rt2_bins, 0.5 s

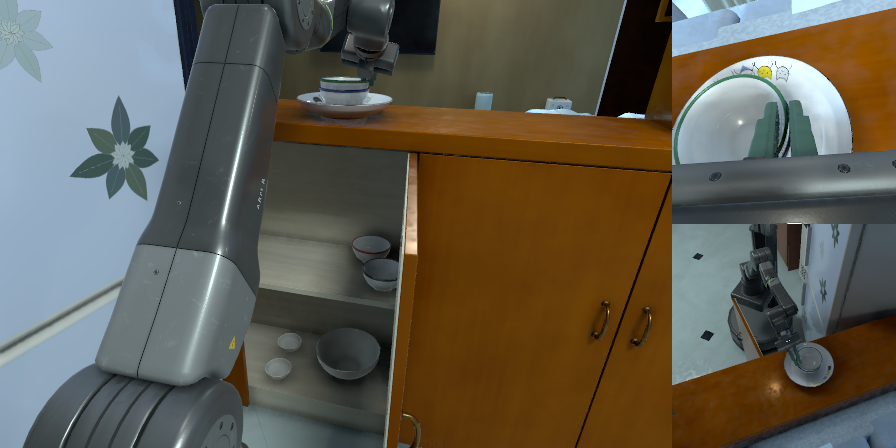R 653 586 536, 45 68 -58, 73 -65 -19, 9. Camera 72 -262 634, 46 78 -41, 86 -50 1

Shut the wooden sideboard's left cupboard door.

0 127 127 128 128 128 128 190
